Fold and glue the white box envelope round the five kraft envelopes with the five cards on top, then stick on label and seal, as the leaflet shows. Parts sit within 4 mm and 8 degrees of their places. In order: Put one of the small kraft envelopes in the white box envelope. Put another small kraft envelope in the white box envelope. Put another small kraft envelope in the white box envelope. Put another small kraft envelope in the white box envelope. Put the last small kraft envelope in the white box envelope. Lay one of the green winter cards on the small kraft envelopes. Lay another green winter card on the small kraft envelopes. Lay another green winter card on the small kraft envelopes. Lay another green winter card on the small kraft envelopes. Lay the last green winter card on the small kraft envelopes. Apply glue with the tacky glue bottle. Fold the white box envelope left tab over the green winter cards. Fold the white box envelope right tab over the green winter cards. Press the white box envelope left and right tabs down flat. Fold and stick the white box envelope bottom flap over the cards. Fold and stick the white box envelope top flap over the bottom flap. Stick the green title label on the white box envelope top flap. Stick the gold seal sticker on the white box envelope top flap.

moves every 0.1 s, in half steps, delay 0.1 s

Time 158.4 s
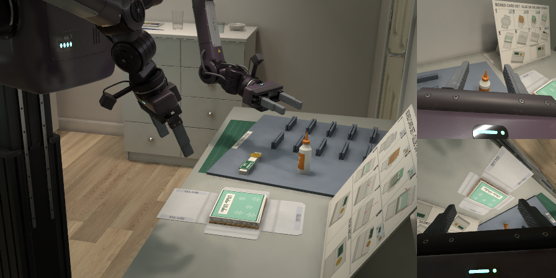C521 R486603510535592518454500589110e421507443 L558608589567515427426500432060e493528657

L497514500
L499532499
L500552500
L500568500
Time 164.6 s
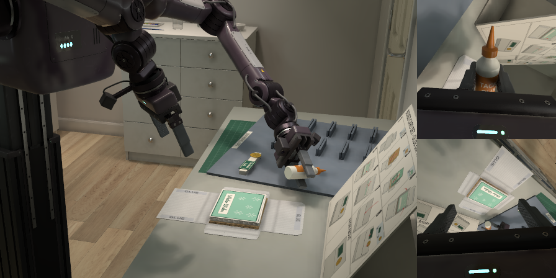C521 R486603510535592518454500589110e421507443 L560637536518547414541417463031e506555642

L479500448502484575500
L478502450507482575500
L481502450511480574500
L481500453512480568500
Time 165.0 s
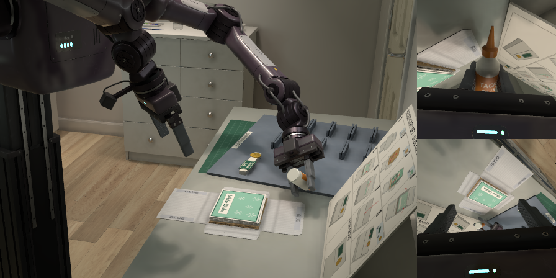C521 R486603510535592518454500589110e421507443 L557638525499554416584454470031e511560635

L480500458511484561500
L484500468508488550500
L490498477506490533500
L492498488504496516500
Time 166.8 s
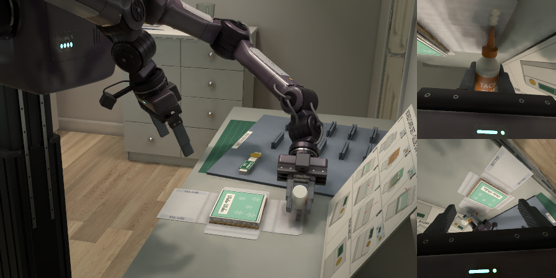C521 R486603510535592518454500589110e421507443 L552642510483557419598500480031e516568618

L490496468
L490498468
L488498470e505502473
L488498470e507498475
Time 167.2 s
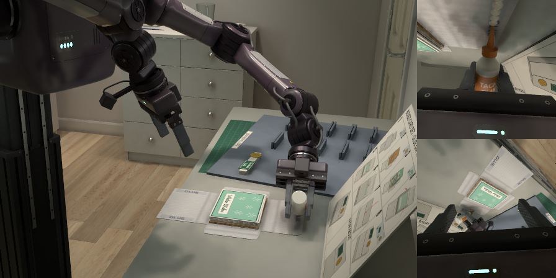C521 R486603510535592518454500589110e422507443 L550642503483557419598500480031e516570614

L491496470e505504473
L491498470
L490498468
L490498468
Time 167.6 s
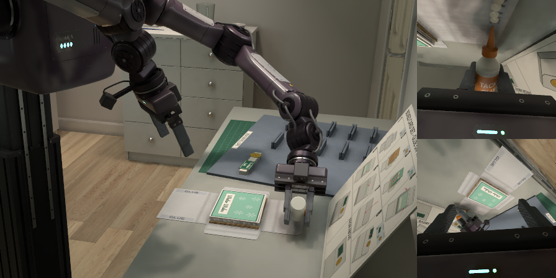C521 R486603510535592518454500589110e422507443 L549642497483557419598500480031e517570609

L490498468
L490496471
L488494476
L482480484
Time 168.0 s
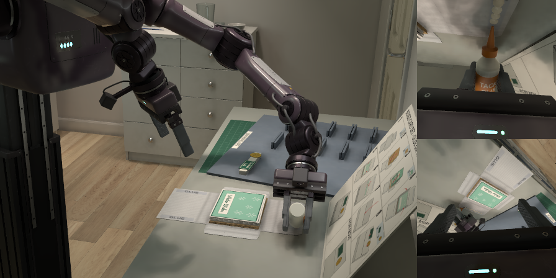C521 R486603510535592518454500589110e422507443 L547642490483557419598500480031e517571604

L470466495500498500500
L457460504500492500500
L443462509500486500500
L434476512500478500500
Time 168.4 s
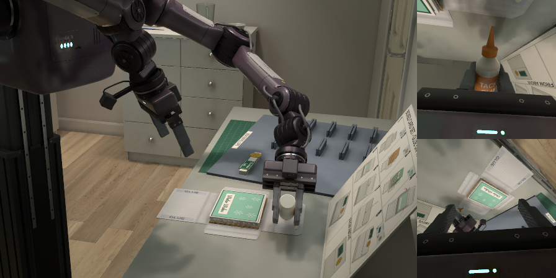C521 R486603510535592518454500589110e422507443 L540635489487557419599500484031e517571609

L433490516500470500500
L431498517500468500500e476510547
L431498517499466499500e477510537
L430498519499466499500
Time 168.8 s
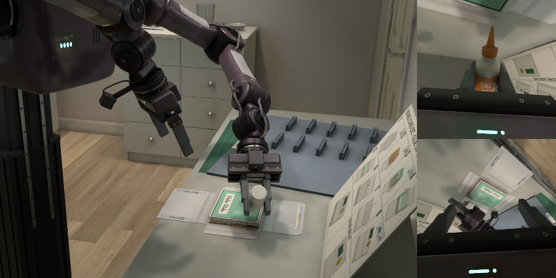C521 R486603510535592518454500589110e422507443 L526633493505557418600500506031e512573621

L430500521499466501500
L434504520499470501500
L439512516500476500500
L446526512501486499500
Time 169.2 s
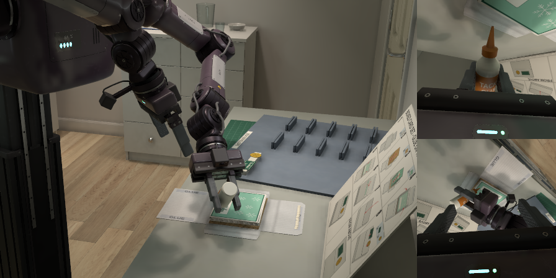C521 R486603510535592518454500589110e422507443 L511634497524557421596501530031e506577627

L457534510499494499500
L466532507499498499500
L474524508
L484512504
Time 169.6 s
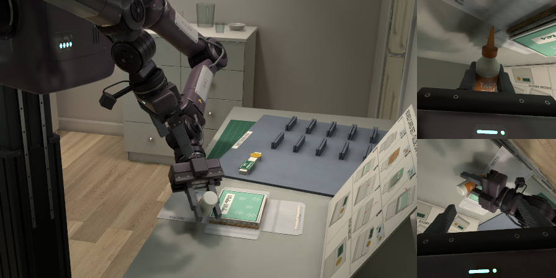C521 R486603510535592518454500589110e422507443 L503641499528556422594500534031e501583627

L493504501
hold
hold
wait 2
L499498501
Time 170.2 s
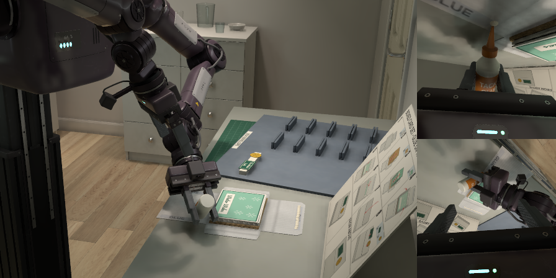C521 R486603510535592518454500589110e422507443 L502642499528556422594500534031e500584626

hold
L499498501
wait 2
L486498502
L473498506
L467498509
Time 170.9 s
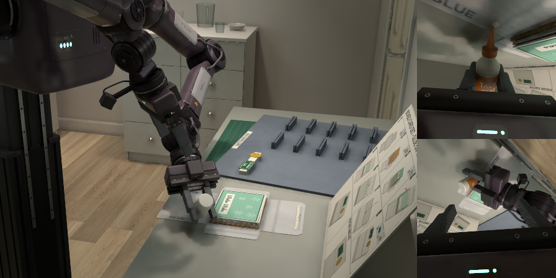C521 R486603510535592518454500589110e422507443 L500642500528556422594500534031e500584627

L469498507
L467500506e497504497
L466500507
L469498507
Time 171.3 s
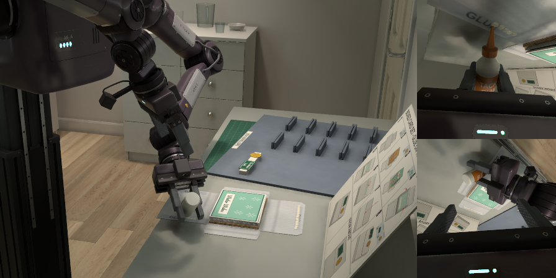C521 R486603510535592518454500589110e422507443 L493642501528556422594500534031e498585627

L466498507
L466498507
L466500507
L469500507
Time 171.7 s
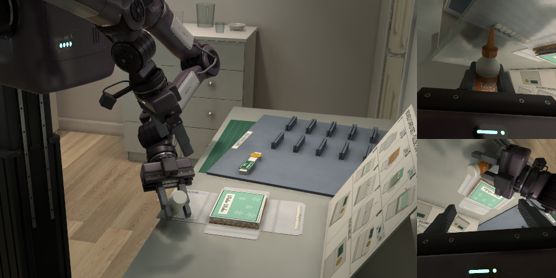C521 R486603510535592518454500589110e422507443 L486642503528556422594500534031e496587627

L471498510
L486490524
L503482538
L512484560
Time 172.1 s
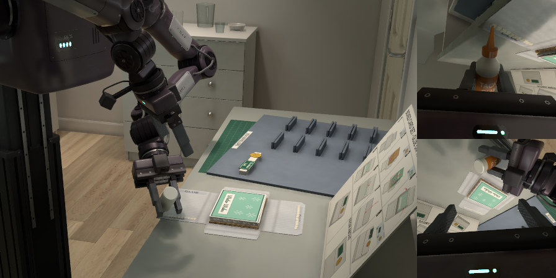C521 R486603510535592518454500589110e422507443 L483641507528556422594500534031e494588629

L517490577
L519496588
L518502590
L513504573
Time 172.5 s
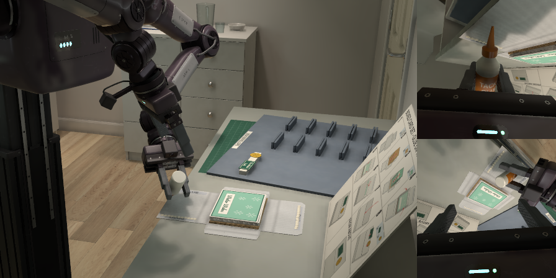C521 R486603510535592518454500589110e422507443 L487639524528556422594500534031e496575641

L511506553
L509510539
L507512529
L512508513
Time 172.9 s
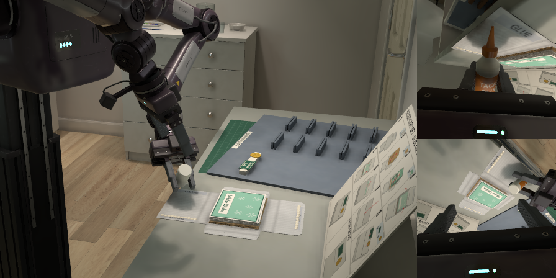C521 R486603510535592518454500589110e422507443 L489641535528556422594500534031e496564648

L521502499
L529500493
L529500493
L529498493
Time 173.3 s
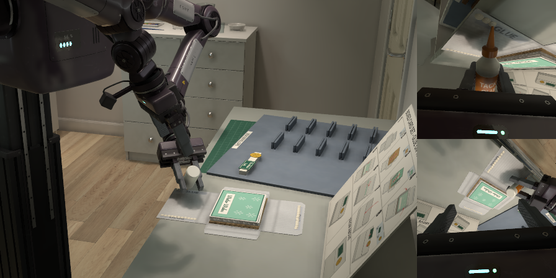C521 R486603510535592518454500589110e422507443 L495642535528556422594500534031e497562649

L529496493
L529498493
L527498494
L529498493
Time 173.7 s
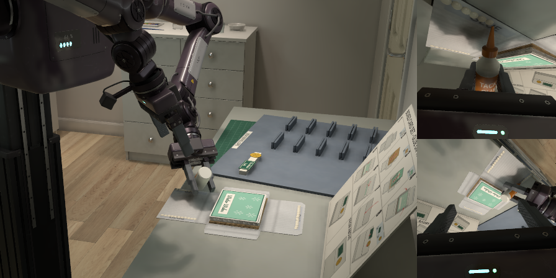C521 R486603510535592518454500589110e422507443 L501642534528556422594500534031e498560648

L529500493
L526498492
L524494494
L516488496
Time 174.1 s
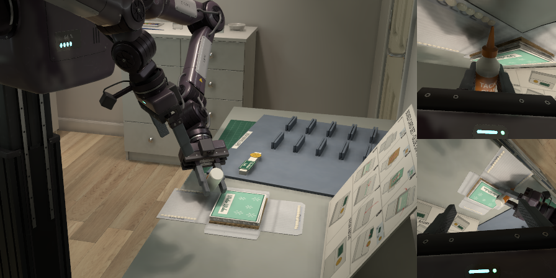C521 R486603510535592518454500589110e422507443 L508642532528556422594500534031e499559648

L509478497
L506472497
L503476497
L501486499
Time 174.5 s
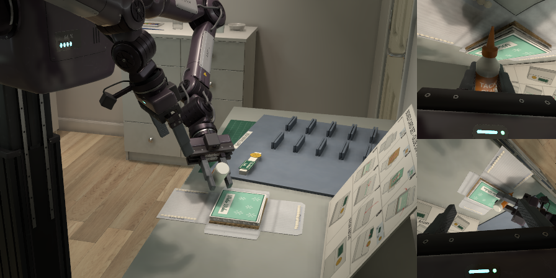C521 R486603510535592518454500589110e422507443 L510638532528556422594500534031e500557648

hold
hold
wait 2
L505492506503506489500
L517488512505512476500
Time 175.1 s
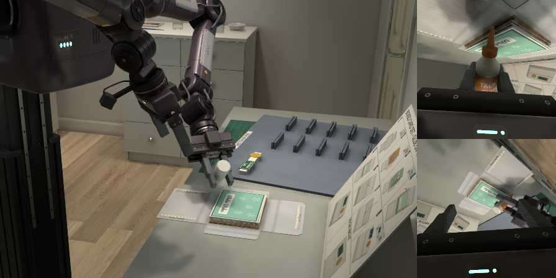C521 R486603510535592518454500589110e422507443 L511637532528556422594500534031e500556649

L528482518507518461500
L537478525512524448500
L543476531516528438500
L548476534518530434500
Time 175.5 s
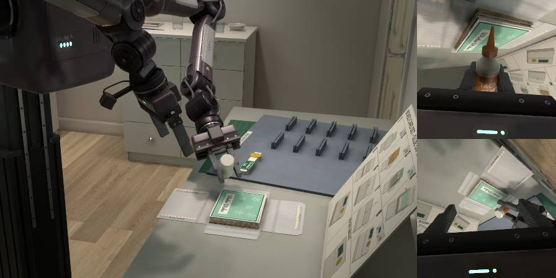C521 R486603510535592518454500589110e422507443 L517633536533553422594472520031e499551651

L551480534519528433500
L553486533521526431500
L551492534524526432500
L551496537524524432500
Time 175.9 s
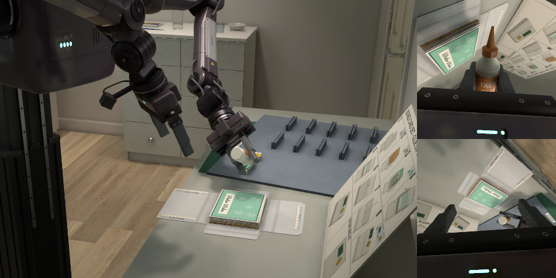C521 R486603510535592518454500589110e422507443 L529629543541546421569428494031e498545653

L551500537525522433500
L552502536528522433500
L552504536529520432500
L551506534531518430500
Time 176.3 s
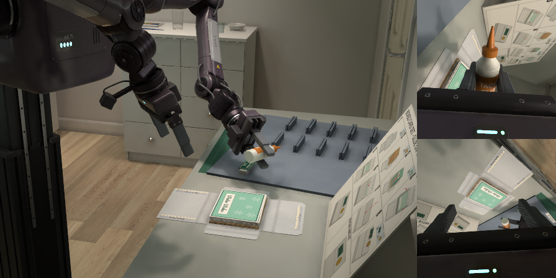C521 R486603510535592518454500589110e422507443 L541629551548539421523408469031e498544653

L551508534532516432500
L552508536532514432500
L550508536534514433500
L550508536535512435500
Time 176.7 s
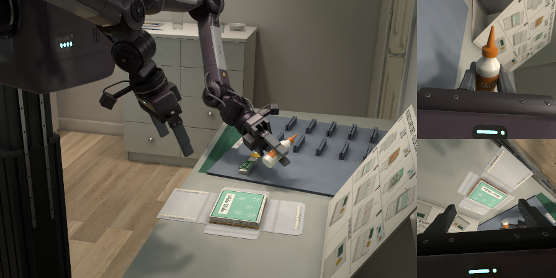C521 R486603510535592518454500589110e422507443 L553632559556530423471420448031e498548652

L550508536536510433500e509526486
L550510536538510435500
L548508531536508439500
L541508530532504446500
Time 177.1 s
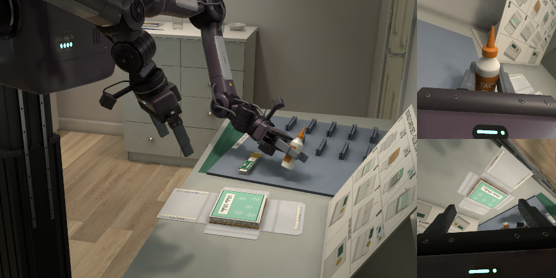C521 R486603510535592518454500589110e421507443 L564634567562521425435461435031e500554650

L530504524526502457500
L519502515519502471500
L508500509510502485500
hold
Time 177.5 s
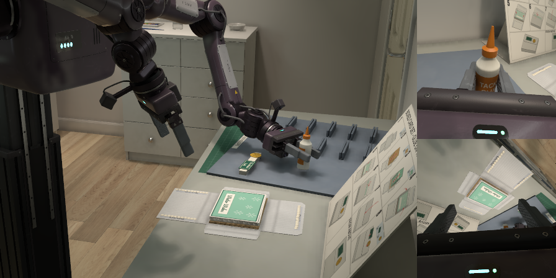C521 R486603510535592518454500589110e421507443 L572636572566515427426498433031e500559647

hold
hold
hold
L499504499500500500490
L499512499500500500490
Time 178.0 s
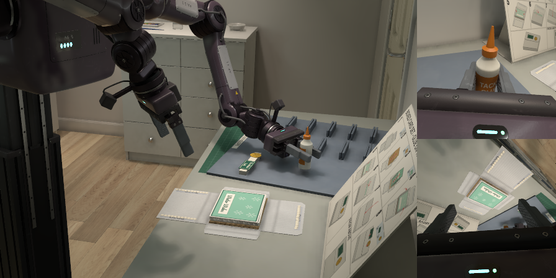C521 R486603510535592518454500589110e421507443 L572636573566515427426500433031e500559647

L497516500500500500490
L497514500500500500529
L497506500
L497500500
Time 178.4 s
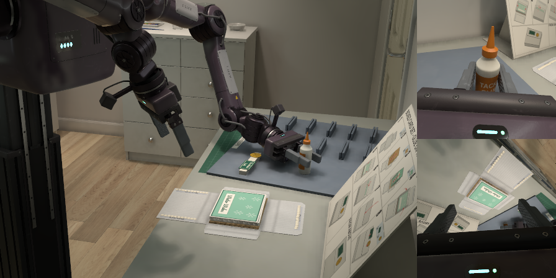C521 R486603510535592518454500589110e421507443 L572639573566515426426500433043e500562646

hold
L496498501
L487496509
L477490522
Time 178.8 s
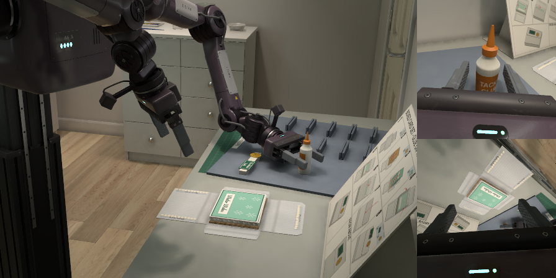C521 R486603510535592518454500589110e421507443 L572639573566515427426500433060e500562646

L465486536
L460484542
L465488538
L472490529
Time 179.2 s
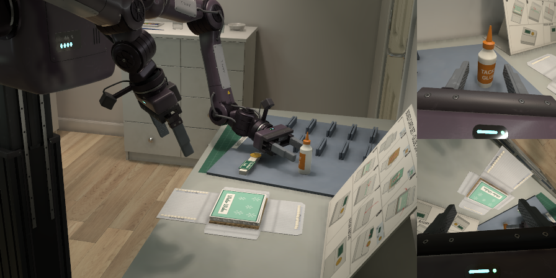C521 R486603510535592518454500589110e421507443 L565637581566515427426500433060e498558649

L483494514
hold
hold
R494498497 L499476499
